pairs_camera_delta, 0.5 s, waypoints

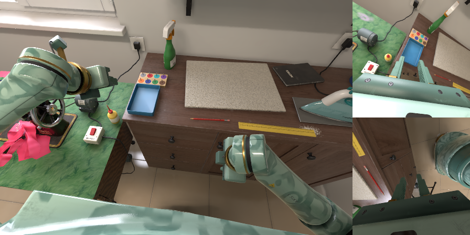R 157 147 517, 3 35 94, -13 93 -34, 29. L -212 -106 487, 10 -15 98, 98 -17 -13, 36. Base. Head 8 56. Camera 1389, 0 -56 -83

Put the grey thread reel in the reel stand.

L: position x=-9 y=-35 z=-25 rotation rx=+0.8 ry=-2.5 rz=+14.1 grip=+3 | base forward=+0 left=+0 turn_left=+0.0 | head pan=+0.1 tilt=+0.0
